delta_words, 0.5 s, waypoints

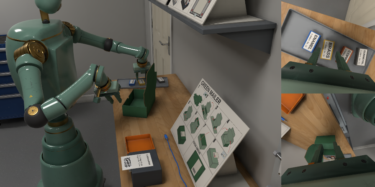R -151 577 1118, 28 86 43, -95 20 23, 33. L -29 686 1648, -6 94 33, 98 0 18, 50. Base. Camera 735, -2 44 90, 100 5 0

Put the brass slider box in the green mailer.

R right 0 L left 2 down 20 away 8 tipaway 0 B500500500
